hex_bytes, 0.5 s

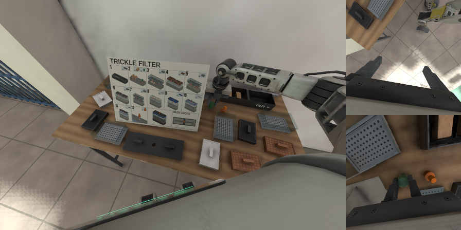R 214 473 421, 0 100 0, 97 0 -23, 26. L -433 226 40, 0 100 0, 26 0 -97, 110. Base. Head -15 54. Camera 509, 0 81 59, 100 0 0

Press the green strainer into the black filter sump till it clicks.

8028053BB800800800FF9800800800800800800000800800800800800
